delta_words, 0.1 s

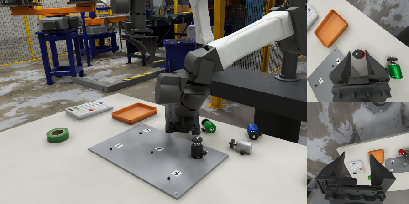R -26 173 1028, -6 100 -4, 46 0 -89, 75. L 49 314 737, -24 79 57, 97 21 13, 44. Camera 354, -2 34 94, 100 5 0

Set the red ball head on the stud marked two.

R right 0 tipaway 0 L up 3 away 1 tipnear 12 cw 12 tipleft 12
